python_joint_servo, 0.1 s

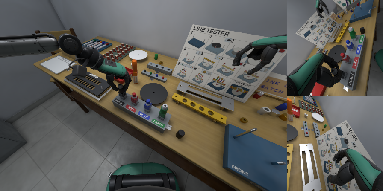R joints 96 93 -70 108 93 -68 4, 491 -422 201, 0 0 -100, 98 20 0, 47, tips 15 16 125, 24 77 125, 6 78 125, -9 41 66, -21 39 60. L joints 122 55 -112 114 113 -46 -23, 466 89 116, 0 0 -100, -29 96 0, 19, tips 15 -29 125, 24 -62 126, 6 -64 125, -10 -42 56, -22 -42 51. Torso joints 190. Base. Camera 166 -2 429, 63 -2 -78, -3 -100 1
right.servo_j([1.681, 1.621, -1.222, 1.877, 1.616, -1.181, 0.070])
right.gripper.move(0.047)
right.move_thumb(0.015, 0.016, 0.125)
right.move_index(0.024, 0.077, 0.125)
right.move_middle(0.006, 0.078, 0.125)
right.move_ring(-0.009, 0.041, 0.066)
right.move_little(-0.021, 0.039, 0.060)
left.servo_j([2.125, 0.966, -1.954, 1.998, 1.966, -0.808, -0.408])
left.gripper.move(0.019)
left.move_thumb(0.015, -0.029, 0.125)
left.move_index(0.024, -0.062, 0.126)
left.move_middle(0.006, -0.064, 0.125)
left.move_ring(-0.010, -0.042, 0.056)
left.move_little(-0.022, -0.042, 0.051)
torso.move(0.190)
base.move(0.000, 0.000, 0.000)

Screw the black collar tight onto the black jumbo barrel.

right.servo_j([1.681, 1.620, -1.222, 1.876, 1.616, -1.181, 0.070])
right.move_thumb(0.015, 0.015, 0.125)
right.move_middle(0.006, 0.077, 0.125)
right.move_ring(-0.009, 0.041, 0.067)
left.servo_j([1.979, 0.882, -1.809, 1.807, 2.205, -1.053, -0.963])
left.gripper.move(0.004)
left.move_thumb(0.016, -0.043, 0.121)
left.move_index(0.023, -0.052, 0.123)
left.move_middle(0.006, -0.059, 0.124)
left.move_ring(-0.010, -0.043, 0.055)
left.move_little(-0.021, -0.041, 0.051)
